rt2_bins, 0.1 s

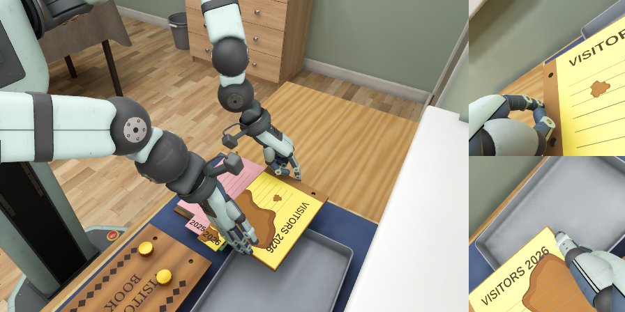R 555 162 156, 28 88 -39, 28 -47 -84, 25, tips 46 87 62, 22 121 81, 4 129 85, -14 122 81. L 520 309 83, -1 -8 -100, -90 -43 4, 0, tips 27 -66 79, 24 -93 102, 4 -34 54, -8 -31 49. Base. Camera 717 -154 595, -40 61 -68, 84 55 1

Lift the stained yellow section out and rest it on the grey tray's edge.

0 137 125 124 128 128 127 222 128 128 128 128 128 128 128 128 128 128 128 128 138 125 124 129 128 127 255 128 128 128 128 128 128 128 128 128 128 128 128 128 128 128
